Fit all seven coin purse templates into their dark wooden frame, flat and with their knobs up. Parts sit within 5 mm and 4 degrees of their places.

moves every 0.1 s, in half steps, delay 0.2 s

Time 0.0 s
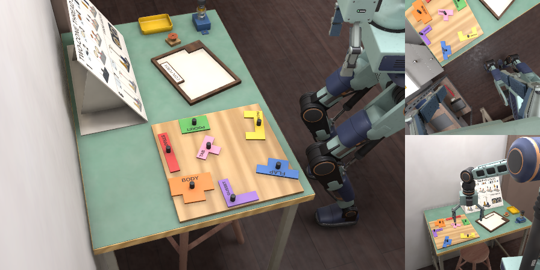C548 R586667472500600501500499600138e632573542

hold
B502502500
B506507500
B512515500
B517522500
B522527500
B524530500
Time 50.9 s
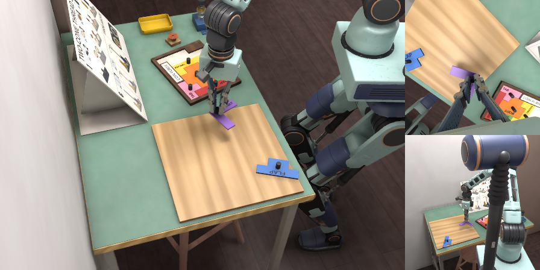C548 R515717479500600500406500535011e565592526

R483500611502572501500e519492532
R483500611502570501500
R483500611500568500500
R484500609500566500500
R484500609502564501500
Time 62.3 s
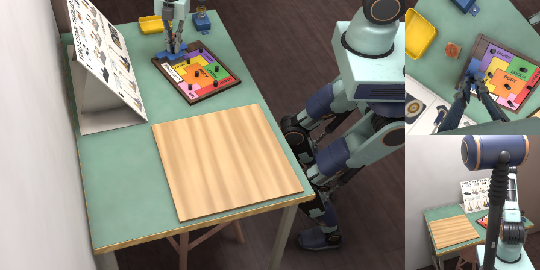C548 R482725550500600501596501471011e553605533

R500506500
hold
R500502500
hold
hold
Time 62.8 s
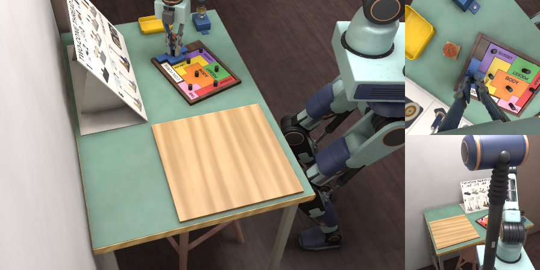C548 R482727550500600501596501472011e552606533

hold
R500502500
R500506500
R500510500
R500512500
R500510500
R500508500
hold
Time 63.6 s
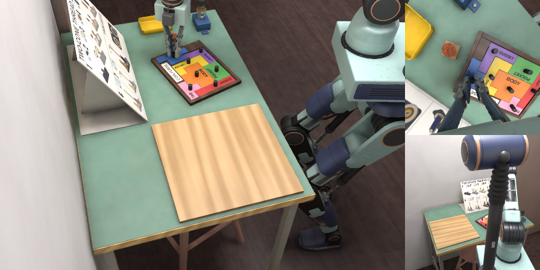C548 R482729550500600501596501472011e551607533

R500502500
hold
hold
R500502500500500500511
hold
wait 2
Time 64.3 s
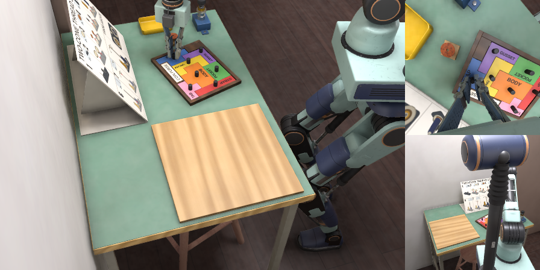C548 R482730550500600501596500472012e551608534

R500486500500500500511
R500464500
R504438499500500500540
R513418497500500500540
R526410495500500500540
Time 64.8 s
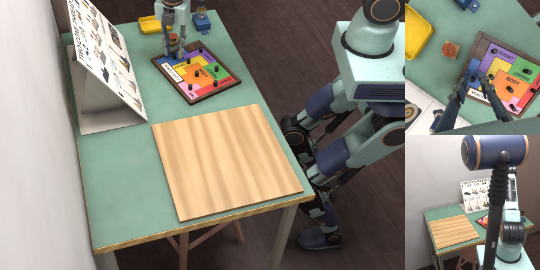C548 R482727550500600501596501472034e552606533

R546412491500500500529
R557428488
R559448489
R548472492
R528488497
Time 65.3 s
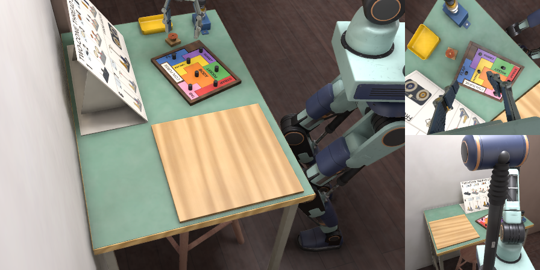C548 R489706548499600501596501472080e566591530

R513496499
hold
hold
hold
hold
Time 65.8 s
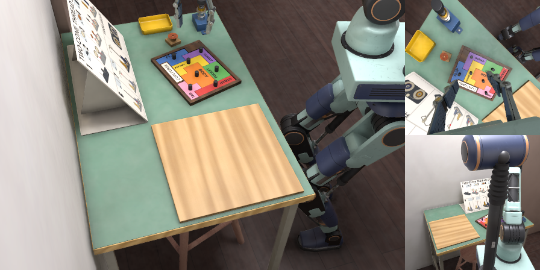C548 R498700547499600501596501472080e573586529

hold
hold
hold
hold
hold
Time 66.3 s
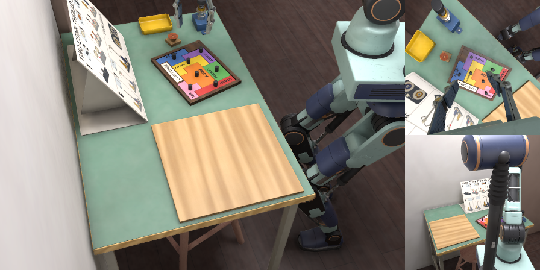C548 R498700547499600501596501472080e572586529

hold
hold
hold
hold
hold
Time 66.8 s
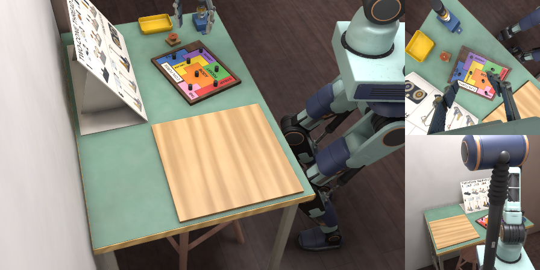C548 R498700547499600501596501472080e572586529

done
